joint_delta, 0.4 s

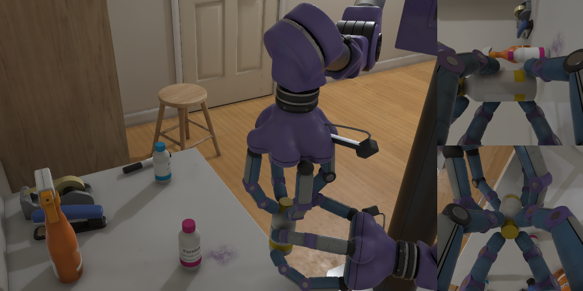R joints 65 -11 46 53 -145 108, 764 -130 180, 0 0 -100, 74 -67 0, 26, tips 0 -24 177, 22 -1 178, 2 22 177, -23 0 178. L joints 39 -11 44 104 -75 -31, 765 -128 106, 32 -95 -3, -67 -20 -71, 53, tips 0 39 176, 36 3 177, -2 -34 177, -34 -4 177. Camera 1252 100 623, -68 -51 -53, -60 80 -1

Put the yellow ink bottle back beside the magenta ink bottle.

R498500510507494508508t500497501i504500500m499505501r496500501 L498500502499502500485t498483492i476481487m518523487r527520485
